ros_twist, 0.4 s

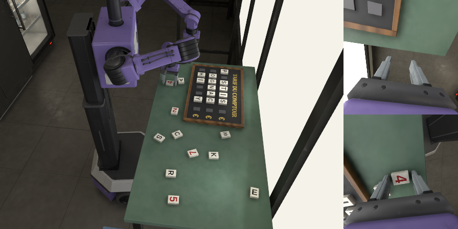R 294 59 835, 0 0 -100, -97 24 0, 58. L 430 285 892, 0 0 -100, -98 21 0, 51. Base. Camera 236 -1225 1896, 4 70 -72, 100 -5 1

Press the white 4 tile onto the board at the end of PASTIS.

right_twist: {linear: {x: 0.002, y: -0.002, z: 0.001}, angular: {x: 0.00, y: 0.00, z: 0.00}}
right_gripper: {position: 0.032}
left_twist: {linear: {x: 0.000, y: 0.000, z: 0.000}, angular: {x: 0.00, y: 0.00, z: 0.00}}
left_gripper: {position: 0.051}
cmd_vel: {linear: {x: 0.000, y: 0.000}, angular: {z: 0.000}}
